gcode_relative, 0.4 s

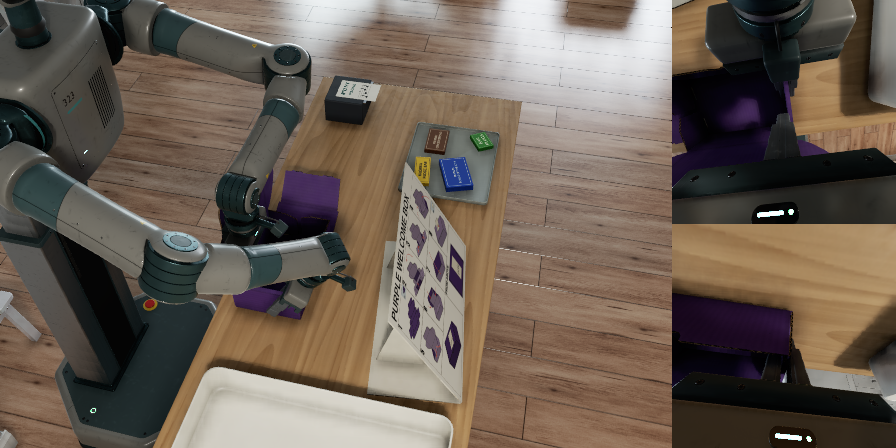R 545 -148 29, -52 0 -85, -1 -100 0, 9. L 502 -135 106, -1 1 -100, -1 -100 -1, 0. Base. Camera 984 -1036 1345, -21 65 -73, 96 26 -4

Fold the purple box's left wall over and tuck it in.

T1 G91 G1 X0.5 Y0.1 Z0.5 A0.0 B0.2 C-0.2 S7.3
T2 G91 G1 X-0.8 Y-1.2 Z-21.1 A0.1 B0.0 C0.0 S0.0
